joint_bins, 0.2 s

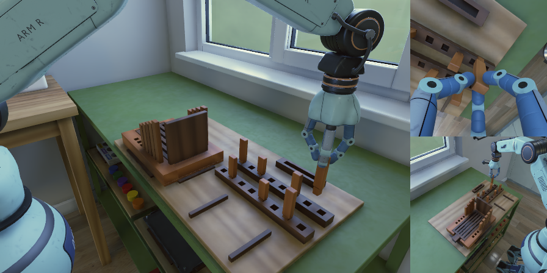R joints 24 43 66 2 64 65, 552 -263 149, -2 -2 -100, 0 -100 2, 13, tips 0 -15 146, 13 7 146, -13 6 146. Torso joints 270. Base. Camera 72 -510 466, 51 72 -47, 81 -59 -2

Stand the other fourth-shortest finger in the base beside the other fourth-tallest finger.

112 132 111 121 143 146 0 128 128 128 128 128 128 128 128 128 128 128 128 128
